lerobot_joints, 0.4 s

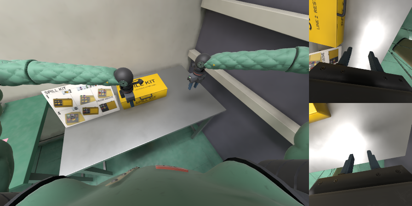R joints 99 62 -116 115 -94 72 -144, 680 -345 213, 0 0 -100, 30 -96 0, 40. L joints 89 44 -102 132 -105 82 16, 560 103 238, 8 2 -100, -95 -29 -9, 50. Torso joints 803. Base. Head -5 52. Camera 139 -9 755, 61 -5 -79, -9 -100 0
{"right_j1.pos": 99.1, "right_j2.pos": 61.6, "right_j3.pos": -115.7, "right_j4.pos": 115.3, "right_j5.pos": -94.1, "right_j6.pos": 71.8, "right_j7.pos": -143.8, "right_grip.pos": 36, "left_j1.pos": 88.5, "left_j2.pos": 44.0, "left_j3.pos": -102.1, "left_j4.pos": 131.8, "left_j5.pos": -105.0, "left_j6.pos": 81.9, "left_j7.pos": 16.4, "left_grip.pos": 46, "t1.pos": 803.2, "forward.pos": 0.0, "left.pos": 0.0, "turn_left.pos": 0.0, "pan.pos": -5.2, "tilt.pos": 51.8}

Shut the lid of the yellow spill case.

{"right_j1.pos": 98.9, "right_j2.pos": 61.5, "right_j3.pos": -115.8, "right_j4.pos": 115.0, "right_j5.pos": -94.2, "right_j6.pos": 71.5, "right_j7.pos": -143.9, "right_grip.pos": 36, "left_j1.pos": 89.0, "left_j2.pos": 47.4, "left_j3.pos": -101.1, "left_j4.pos": 133.4, "left_j5.pos": -99.4, "left_j6.pos": 81.6, "left_j7.pos": 13.6, "left_grip.pos": 46, "t1.pos": 806.0, "forward.pos": 0.0, "left.pos": 0.0, "turn_left.pos": 0.0, "pan.pos": -5.2, "tilt.pos": 51.8}
